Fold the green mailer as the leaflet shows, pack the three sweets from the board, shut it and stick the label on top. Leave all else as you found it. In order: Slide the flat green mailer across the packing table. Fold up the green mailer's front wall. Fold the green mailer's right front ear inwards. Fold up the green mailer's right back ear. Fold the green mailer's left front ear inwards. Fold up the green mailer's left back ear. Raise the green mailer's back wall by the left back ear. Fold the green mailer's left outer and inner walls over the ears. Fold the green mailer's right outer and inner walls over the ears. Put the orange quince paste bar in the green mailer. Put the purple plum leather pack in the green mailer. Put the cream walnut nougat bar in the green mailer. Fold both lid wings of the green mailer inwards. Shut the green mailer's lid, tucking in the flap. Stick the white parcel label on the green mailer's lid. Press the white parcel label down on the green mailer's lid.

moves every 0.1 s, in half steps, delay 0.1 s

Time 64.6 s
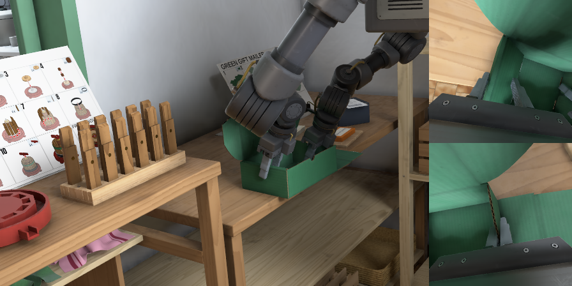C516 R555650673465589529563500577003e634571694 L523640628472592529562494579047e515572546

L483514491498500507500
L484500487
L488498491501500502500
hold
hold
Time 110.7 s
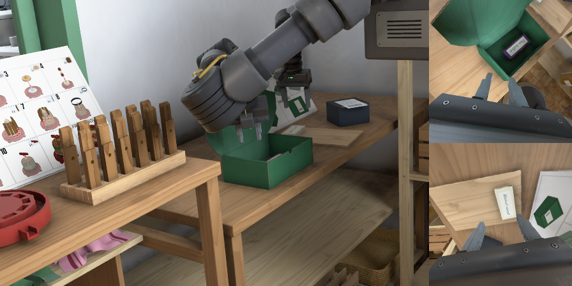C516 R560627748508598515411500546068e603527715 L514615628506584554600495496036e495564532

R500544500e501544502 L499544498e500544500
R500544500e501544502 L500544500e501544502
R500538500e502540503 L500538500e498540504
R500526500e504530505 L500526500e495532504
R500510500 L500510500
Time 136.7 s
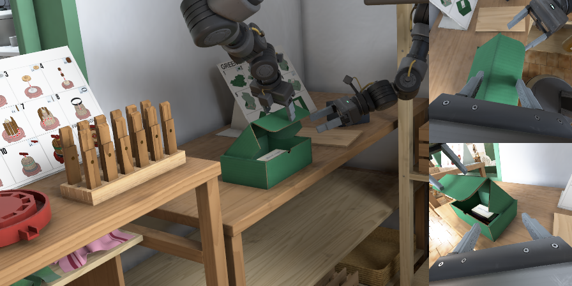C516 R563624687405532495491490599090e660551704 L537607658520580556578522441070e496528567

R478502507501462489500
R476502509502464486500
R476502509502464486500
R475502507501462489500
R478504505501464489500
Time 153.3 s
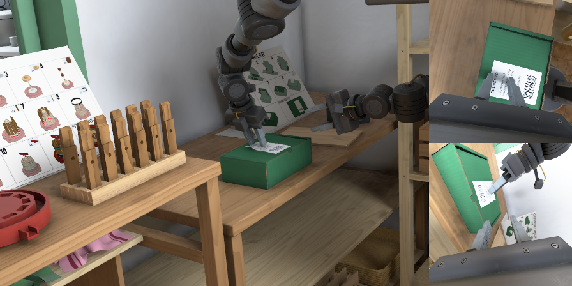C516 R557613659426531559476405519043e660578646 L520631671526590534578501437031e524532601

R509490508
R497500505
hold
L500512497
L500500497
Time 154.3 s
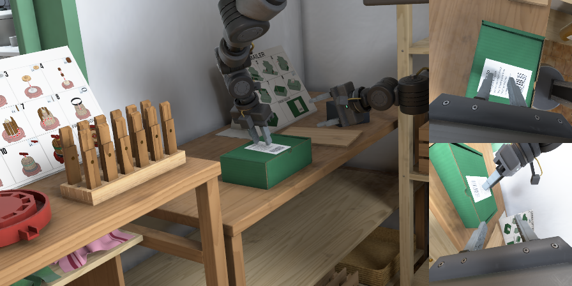C516 R561609661426531560476405519060e665578647 L525629667526591533579500438032e515531593

L503518500
L500518503
L498512501
L499510498
L499498498
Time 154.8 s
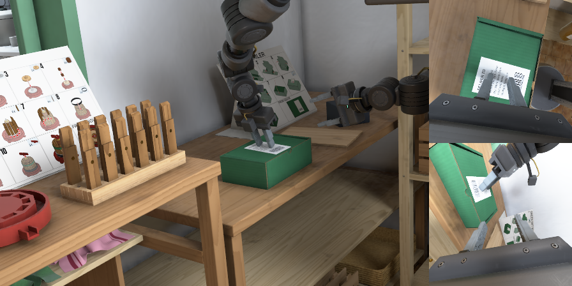C516 R562609660426530560476405519060e665578647 L526631666526591534578501438032e516533593

L502488496e481486492
L519484485
L535488470
L529502472
L510512490
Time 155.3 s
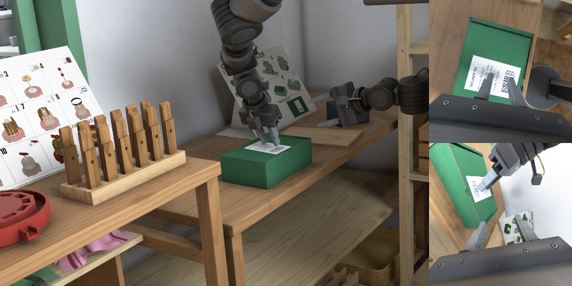C516 R562609661426531560476405519060e665578647 L530629662526591533579500438032e511531588

L501520502
L501520504
hold
hold
hold
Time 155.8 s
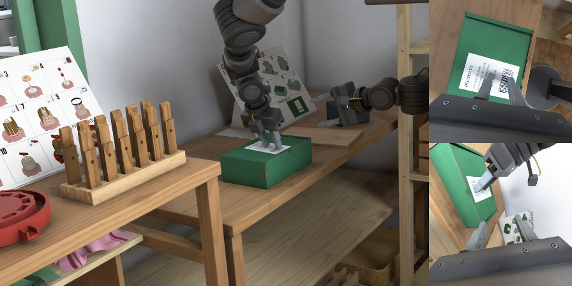C516 R562609660426531560476405519060e665577647 L531631662526591534579501438032e512533587

L502510499499500498500
hold
hold
R498500501500500500540 L494474482499500498540
R498500501500500500540 L482440461499500498540
R500500500500500500540 L466432438499500498540
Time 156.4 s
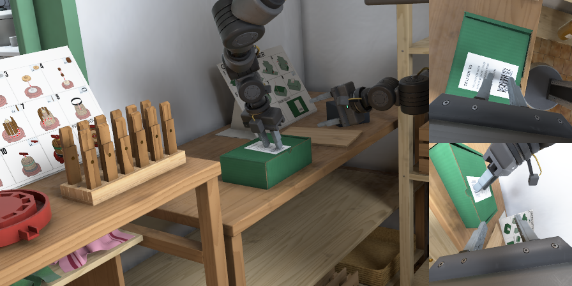C516 R562609660426531560476405519060e665578647 L531631662526591534579501438032e509532585

R500500497500500500540 L460448417499500498540e431462417
R500500497500500500528 L457456407502500499540e435464408
L456456405500500500540
L456458409499500498531
L455458408
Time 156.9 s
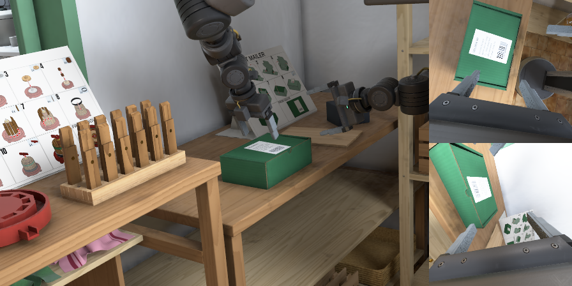C516 R561609660426531560476405519110e665578647 L520615640526591534579500439094e491523563

L455460408
L459460413500502500500
L476476447
hold
L501500502
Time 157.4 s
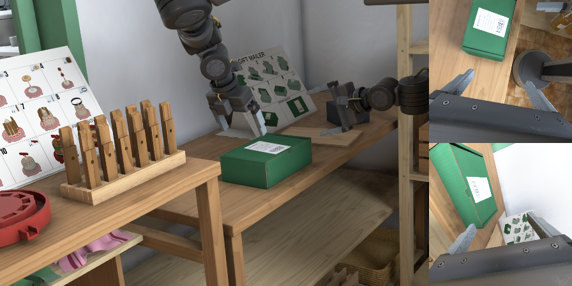C516 R561609660426531560476405519110e665578647 L510605618526590534579500438110e484514540

hold
hold
hold
R502498496
R505498496 L499502498
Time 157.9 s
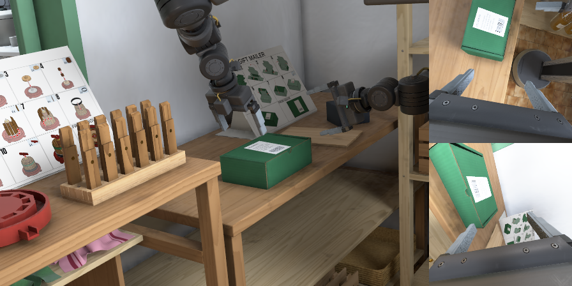C516 R561609661426531560476405519110e665578647 L510605618526591533578500438110e484514540

R503498498
hold
hold
hold
hold
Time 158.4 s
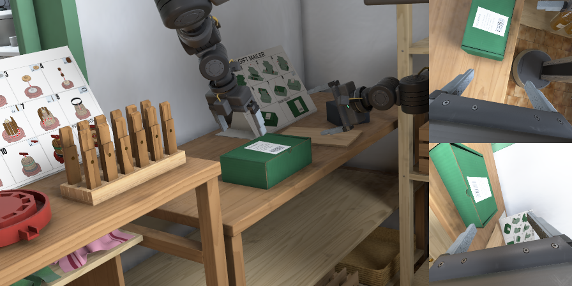C516 R562609660426531560476405519110e666578647 L510605618526591533578500438110e484514540

hold
hold
hold
hold
hold
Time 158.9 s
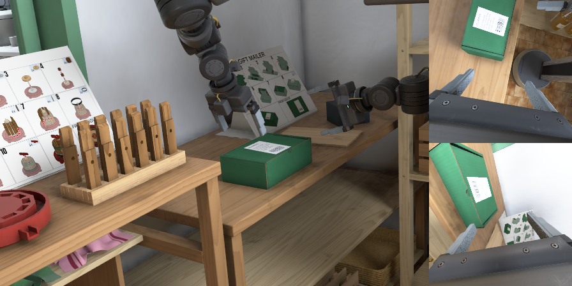C516 R562609660426531560476405519110e666578647 L510605618526591533579500438110e484514540

hold
hold
hold
hold
hold
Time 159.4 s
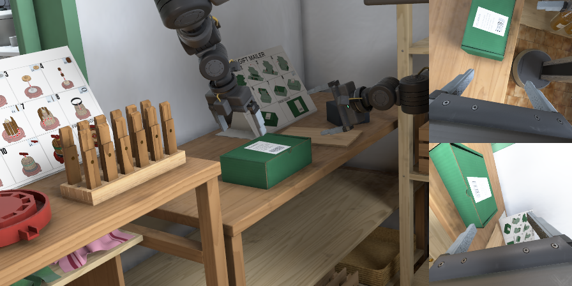C516 R562609660426531560476405519110e666578647 L510605618526591533579500438110e484514540

done
